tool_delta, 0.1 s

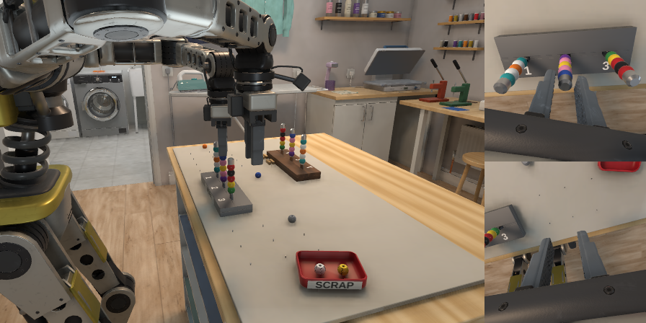R 21 196 591, 0 100 0, 25 0 -97, 30. L -50 257 820, 0 100 0, 1 0 -100, 25. Base. Camera 1213, 0 33 94, 100 0 0

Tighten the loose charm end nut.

R500500500 L500500500500500440500 B500500500
